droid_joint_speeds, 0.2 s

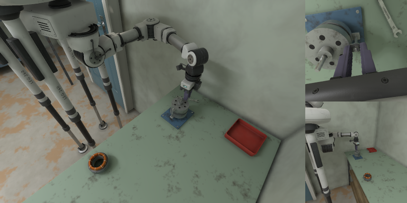R joints -72 94 88 110 86 91 155, 691 132 108, 0 0 -100, 24 97 0, 16. Torso joints 620. Base. Camera 751 -406 624, -29 61 -74, 90 44 1

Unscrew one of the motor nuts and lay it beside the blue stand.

[0.00, 0.00, 0.00, 0.00, 0.00, 0.00, -0.11, 0.93, 0.000, 0.000, 0.000, 0.00]
